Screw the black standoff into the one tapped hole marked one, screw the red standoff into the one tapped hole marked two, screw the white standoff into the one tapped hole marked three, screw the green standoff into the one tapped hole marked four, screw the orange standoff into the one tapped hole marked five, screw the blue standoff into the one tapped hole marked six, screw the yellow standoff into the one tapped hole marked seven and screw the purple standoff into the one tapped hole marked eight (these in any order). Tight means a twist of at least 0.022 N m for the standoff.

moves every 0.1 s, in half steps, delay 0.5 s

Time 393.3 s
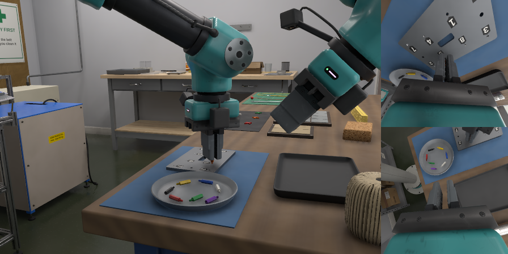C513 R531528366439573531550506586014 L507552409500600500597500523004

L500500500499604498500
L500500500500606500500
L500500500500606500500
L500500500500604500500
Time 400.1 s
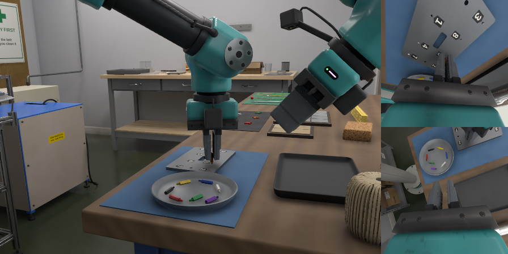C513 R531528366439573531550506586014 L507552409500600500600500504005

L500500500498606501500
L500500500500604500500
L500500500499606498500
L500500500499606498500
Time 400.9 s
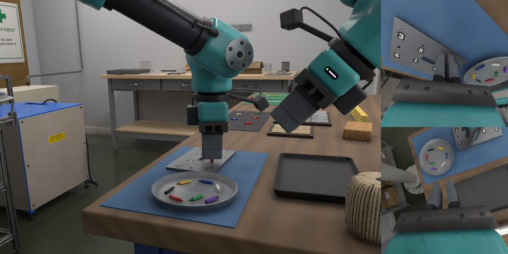C513 R531528366439573531550506586014 L507552409500600500492500400005

L500500500500604500500
L500500500499606498500
L500500500499606498500
L500500500500606500500
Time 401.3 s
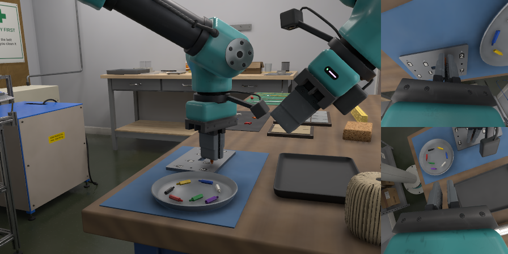C513 R531528366439573531550506586014 L507552409500600499423500437005

L500500500500606500500
L500500500500594500500
L500500500499570498500
L500500500499544498500
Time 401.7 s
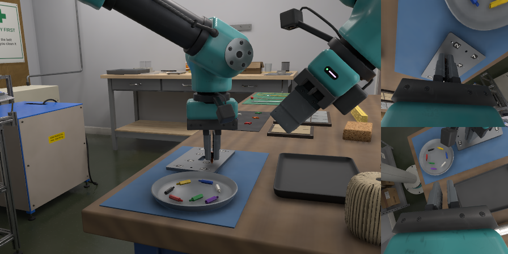C513 R531528366439573531550506586014 L507552409500600500400500501004

L500500500500518500500
hold
hold
L500500500500480500510
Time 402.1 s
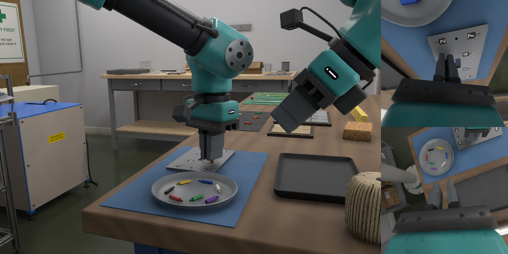C513 R531528366439573531550506586014 L507552409500600500428500570004

L500500500500458500508
L500500500500430500500
L500500500500406500500
L500498500500398500500
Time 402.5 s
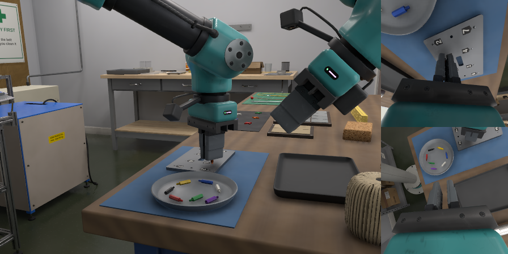C513 R531528366439573531550506586014 L507552409500600500444500583004

L500500500500394500500
L500500500501394502500
L500500500501394502500
L500500500500394500500
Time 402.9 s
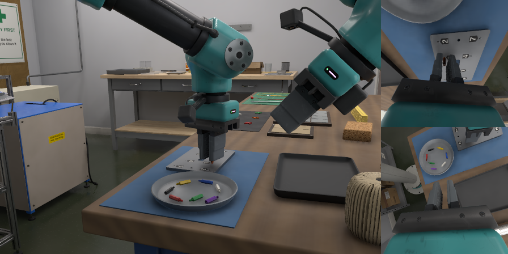C513 R531528366439573531550506586014 L507552409500600500421500562012

L501500502500396500500
L501500502500394500500
L500500500501394502500
L500500500501394502500
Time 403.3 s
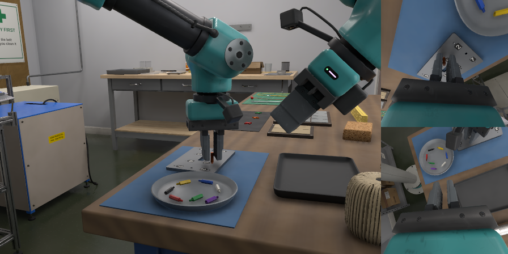C513 R531528366439573531550506586014 L507552409500600500401500488012

L500500500500394500500
L500500500500396500500
L500500500500396500500
L500500500501396502500
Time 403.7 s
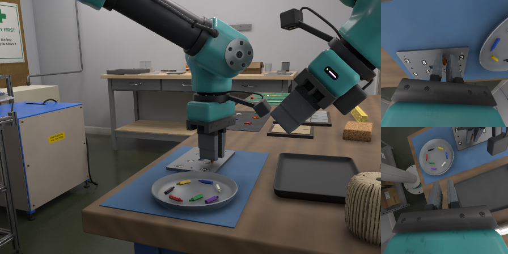C513 R531528366439573531550506586014 L507552409500600500439500420012

L500500500501396502500
L500500500500396500500
L500500500502394499500
L500500500500394500500
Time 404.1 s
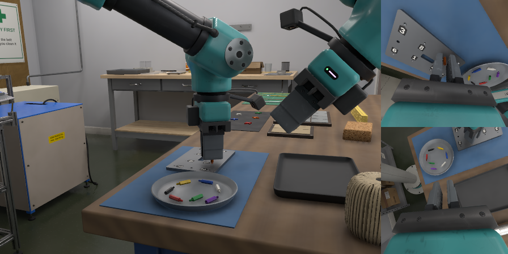C513 R531528366439573531550506586014 L507552409500600500525500403012

L500500500500396500500
L500500500500394500500
L500500500500394500500
L500500500501396502500
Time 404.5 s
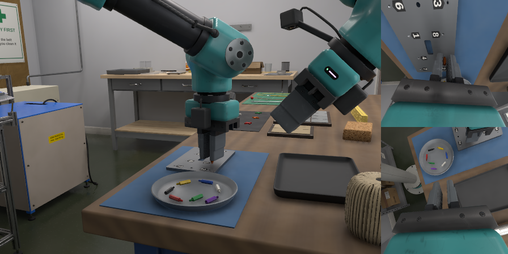C513 R531528366439573531550506586014 L507552409500600500587500450012

L500500500501394502500
L500500500500396500500
L500500500500396500500
L500500500500396500500
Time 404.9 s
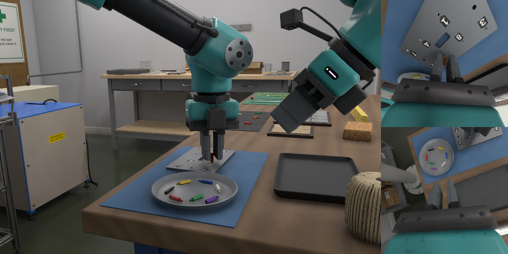C513 R531528366439573531550506586014 L507552409500600500598500518012

L500500500502414499500
L500500500503438501496
L500500500500478500500
L500500500500520500500
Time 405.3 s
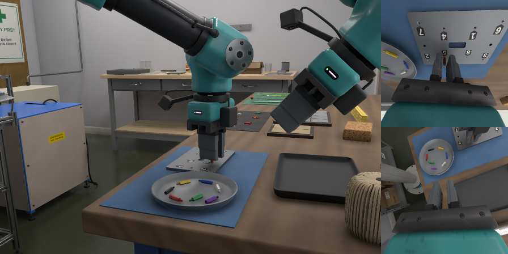C513 R531528366439573531550506586014 L507552409500600500556500583012

L500500500500558500497
L501500497500588500500
L500500500498602501500
L500500500498604501500
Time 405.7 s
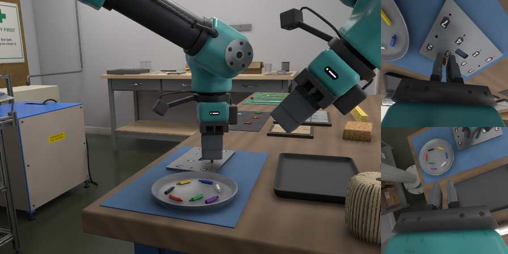C513 R531528366439573531550506586014 L507552409500600500493500600008

L500500500499604498500
L500500500499608498504
L500500500500604500500
L500500500500606500500
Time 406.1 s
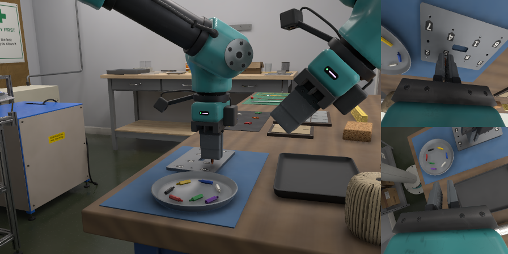C513 R531528366439573531550506586014 L507552409500600500542500591005

L500500500500606500500
L500500500498606501500
L500500500498606501500
L500500500500606500500
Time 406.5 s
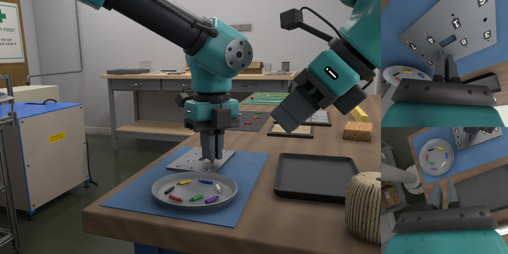C513 R531528366439573531550506586014 L507552409500600500594500533005

L498500501500604500500
L498500501500604500500
L500500500500604500500
L500500500500604500500
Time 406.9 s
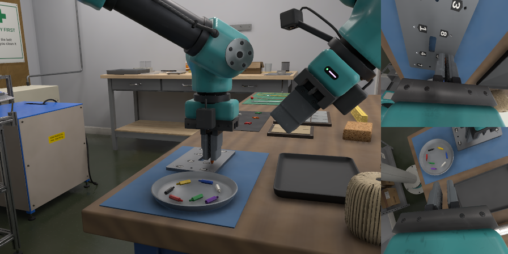C513 R531528366439573531550506586014 L507552409500600499589500455005

L500500500500606500500
L500502500499604498504
L500498500499606498500
L500498500500606500500
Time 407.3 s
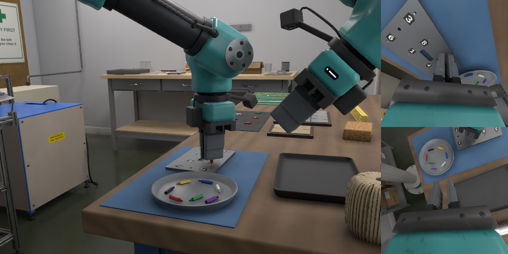C513 R531528366439573531550506586014 L507552409500600500531500405005

L500500500500606500500
L500500500500606500500
L500498500500604500500
L500500500500606500500
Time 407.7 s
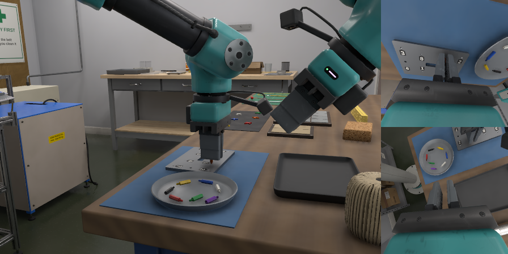C513 R531528366439573531550506586014 L507552409500600500463500407005

L500500500500606500500
L500498500499604498500
L500500500499604498500
L501500502500594500500
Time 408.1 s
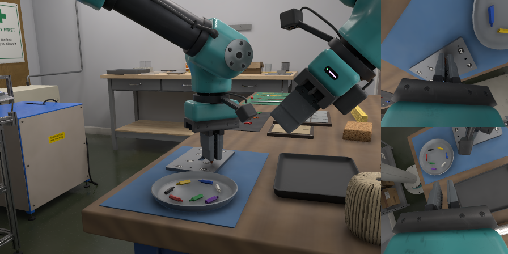C513 R531528366439573531550506586014 L507552409500600500404500471005

L500500500500570500500
L500500500500544500500
L500500500500520500500
hold
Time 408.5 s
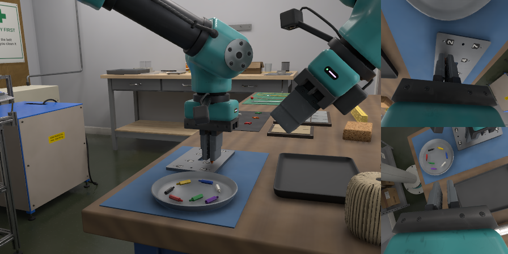C513 R531528366439573531550506586014 L507552409500600500408500540005

hold
L500500500500480500510
L500500500500456500508
L500500500500428500500
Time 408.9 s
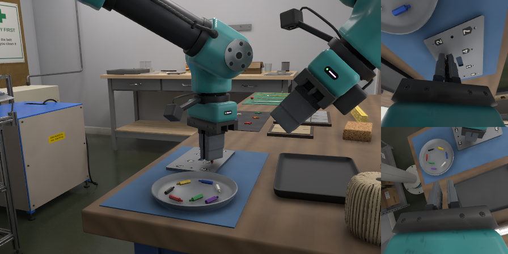C513 R531528366439573531550506586014 L507552409500600500444500583005

L500500500500408500500
L500500500500398500500
L500500500500396500500
L500500500501396502500
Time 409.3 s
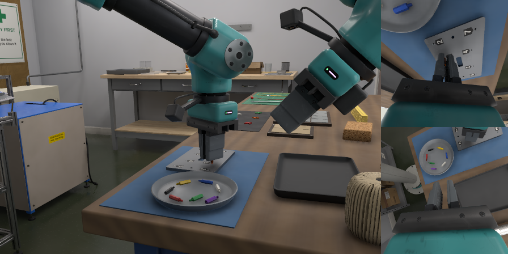C513 R531528366439573531550506586014 L507552409500600500440500580006

L500500500501396502500
L502500499500394500500
L500498500500396500500
L500500500501396502500
